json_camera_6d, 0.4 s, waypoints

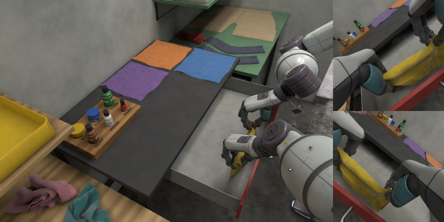R 336 56 952, 7 73 68, -93 -20 32, 0, tips 21 52 150, 30 69 153, 6 68 152. L 245 180 853, 7 73 68, 78 39 -49, 0, tips 20 -45 154, 26 -63 155, 6 -59 154. Base. Camera 1560, -7 -73 -68
{"right": {"position": [0.336, 0.056, 0.952], "rotation": [-0.370, 0.654, -0.660, -0.926, -0.203, 0.317], "gripper": 0.000, "thumb": [0.021, 0.052, 0.150], "index": [0.030, 0.069, 0.153], "middle": [0.006, 0.068, 0.152]}, "left": {"position": [0.245, 0.180, 0.853], "rotation": [0.624, -0.563, 0.542, 0.779, 0.387, -0.494], "gripper": 0.000, "thumb": [0.020, -0.045, 0.154], "index": [0.026, -0.063, 0.155], "middle": [0.006, -0.059, 0.154]}, "base": [0.000, 0.000, 0.000]}

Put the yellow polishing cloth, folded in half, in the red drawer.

{"right": {"position": [0.328, 0.055, 0.957], "rotation": [-0.370, 0.654, -0.660, -0.926, -0.203, 0.317], "gripper": 0.000, "thumb": [0.024, 0.066, 0.145], "index": [0.029, 0.057, 0.148], "middle": [0.006, 0.065, 0.151]}, "left": {"position": [0.239, 0.179, 0.857], "rotation": [0.624, -0.562, 0.543, 0.778, 0.387, -0.495], "gripper": 0.000, "thumb": [0.025, -0.073, 0.144], "index": [0.028, -0.045, 0.147], "middle": [0.007, -0.053, 0.151]}, "base": [0.000, 0.000, 0.000]}
